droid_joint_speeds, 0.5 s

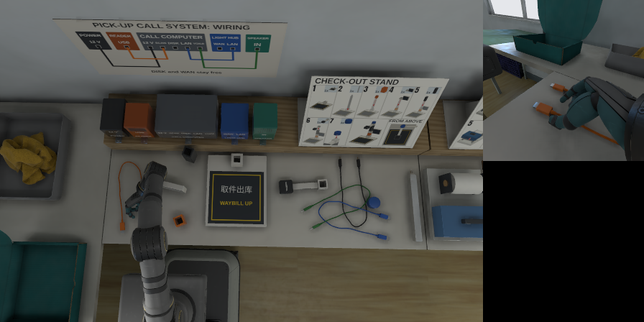R joints -6 54 6 83 -146 -81 88, 382 164 24, -61 -9 -79, -15 99 0, 20, tips 13 17 104, 13 61 105, 5 37 63. Torso joints 520. Base. Camera 310 -221 1314, 22 0 -98, 2 -100 0

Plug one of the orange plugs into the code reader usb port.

[0.00, -0.01, 0.00, 0.15, 0.02, 0.12, -0.11, 0.75, 0.000, 0.000, 0.000, 0.000, 0.000, 0.000, 0.000, 0.000, 0.000, -0.001, 0.000, 0.000, 0.000]
